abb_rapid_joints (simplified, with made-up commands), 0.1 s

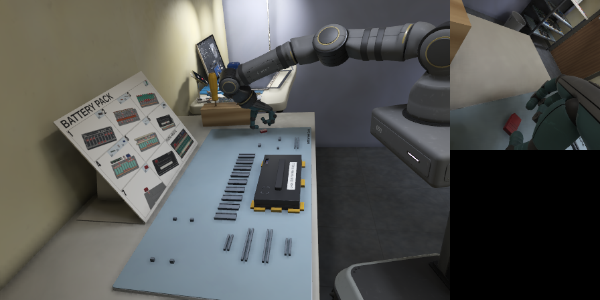R joints 46 84 46 39 111 -101 -31, 439 -322 24, 0 1 -100, -96 -27 0, 21, tips 13 16 91, 14 63 91, 5 37 63. Torso joints 536. Base. Camera 581 723 481, 0 -89 -45, -99 6 -12
MoveAbsJ [45.9,84.2,46.4,38.7,110.9,-101.5,-31.1], v10, fine, tool0;
g_MoveTo 20.7;
Set_thumb [13.2,16.3,90.5];
Set_index [13.8,62.7,91.2];
Set_middle [5.1,36.5,62.5];
Set_torso [535.6];
Set_base [0.0,0.0,0.0];

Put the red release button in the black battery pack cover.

MoveAbsJ [44.6,86.7,45.9,35.5,110.6,-101.0,-31.2], v150, fine, tool0;
g_MoveTo 21.2;
Set_thumb [13.2,16.2,90.5];
Set_index [13.7,62.2,91.3];
Set_middle [5.1,36.6,62.7];
Set_base [-0.1,0.0,0.0];
